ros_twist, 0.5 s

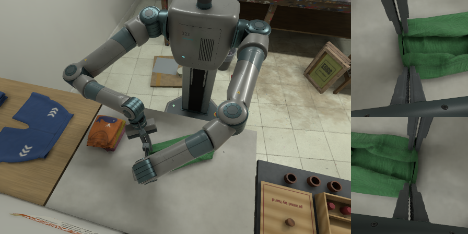R 575 -130 33, 23 20 -95, 50 -86 -6, 5. L 665 -74 32, -28 -9 -96, -50 86 6, 4. Base. Camera 865 97 875, -50 -15 -85, -26 97 -2

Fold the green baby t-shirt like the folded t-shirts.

right_twist: {linear: {x: -0.026, y: 0.042, z: 0.079}, angular: {x: -0.21, y: -0.13, z: 0.00}}
right_gripper: {position: 0.000}
left_twist: {linear: {x: -0.027, y: 0.043, z: 0.079}, angular: {x: -0.20, y: -0.12, z: 0.00}}
left_gripper: {position: 0.000}
cmd_vel: {linear: {x: 0.000, y: 0.000}, angular: {z: 0.000}}
